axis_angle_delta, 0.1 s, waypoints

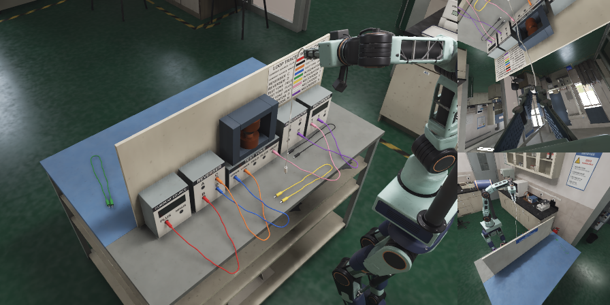R 377 283 1532, 78 -37 -50, 43 90 0, 11. Base. Camera -160 1124 2096, 51 -49 -70, -69 -72 0

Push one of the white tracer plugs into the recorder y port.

position: 0.0 0.0 0.0; gripper: 0.0
base: -0.2 -1.9 0.1
